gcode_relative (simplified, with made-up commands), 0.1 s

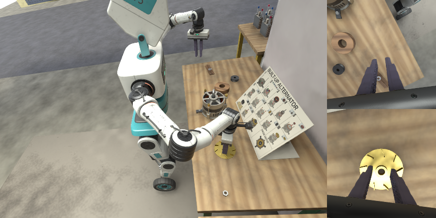R 433 -302 21, 0 0 -100, -29 -96 0, 44. L 360 299 246, 0 0 -100, -93 36 0, 20. Base. Camera 257 -817 887, -14 69 -71, 99 3 -16

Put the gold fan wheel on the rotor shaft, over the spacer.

T1 G91 G1 X0.0 Y0.0 Z0.0 A0.0 B0.0 C0.0 S3.7
